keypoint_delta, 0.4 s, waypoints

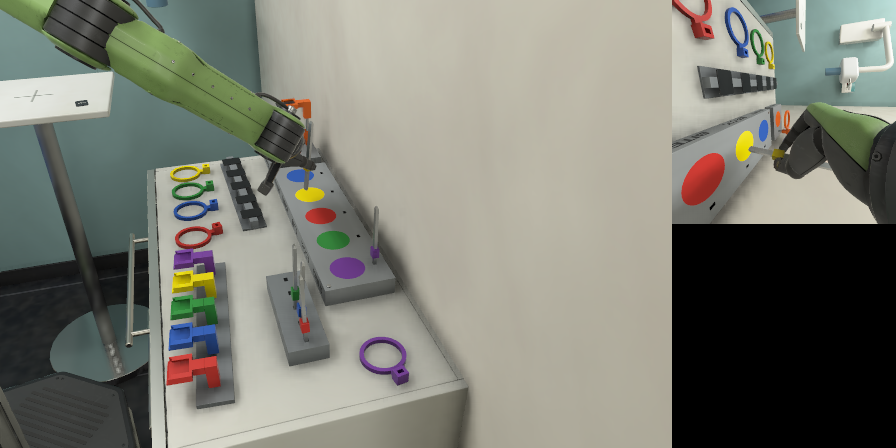R -59 479 959, 55 65 52, -66 -4 75, 3, tips 15 33 124, 16 58 125, 7 45 63, -10 43 56. Base. Camera 602, 0 54 84, 100 0 0

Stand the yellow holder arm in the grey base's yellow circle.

R512513553525495461538498459t501509498i501493498m500500500r500500500 B500500500
